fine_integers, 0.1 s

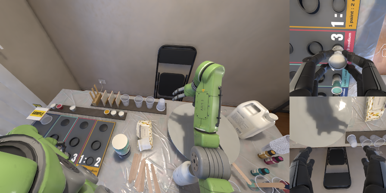R 553 -170 304, 34 2 -94, 0 100 2, 126, tips 18 -74 147, 18 74 147, -18 74 147, -18 -74 147. L 210 523 99, 0 0 -100, -100 0 0, 18, tips 19 17 145, 18 -17 145, -18 -18 146, -18 18 146. Base. Camera 109 12 789, 65 9 -75, 14 -99 0
55302,-17036,30359,5,27933,245,12610,1842,-7384,14667,1842,7367,14673,-1842,7367,14673,-1842,-7366,14673,20958,52313,9875,-22225,22194,-8,1839,1877,1721,14535,1842,-1718,14547,-1842,-1761,14562,-1842,1804,14557,0,0,0

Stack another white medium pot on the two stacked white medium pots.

55315,-17024,30355,4,27934,241,12610,1842,-7381,14669,1842,7362,14675,-1842,7362,14674,-1842,-7362,14674,21000,52273,9715,-22214,22193,-11,1606,1823,1620,14466,1842,-1555,14507,-1842,-1560,14475,-1842,1639,14492,1,-11,-2
